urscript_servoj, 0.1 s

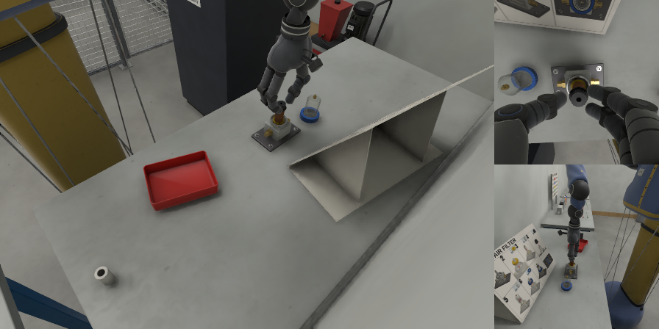R joints 101 -5 -125 94 -54 8 -56, 662 199 124, 0 0 -100, -43 -90 0, 28, tips 0 -26 177, 15 25 179, -15 25 178. Torso joints 899. Camera 854 -369 590, -28 56 -78, 87 49 4
servoj([1.7562, -0.0878, -2.1769, 1.6391, -0.9352, 0.1434, -0.9751])
rq_move(207)
set_thumb([0.000, -0.026, 0.177])
set_index([0.015, 0.025, 0.179])
set_middle([-0.015, 0.025, 0.178])
set_torso([0.899])

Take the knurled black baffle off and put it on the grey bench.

servoj([1.7133, -0.0615, -2.1166, 1.6319, -1.0083, 0.1054, -0.5517])
set_middle([-0.015, 0.026, 0.178])
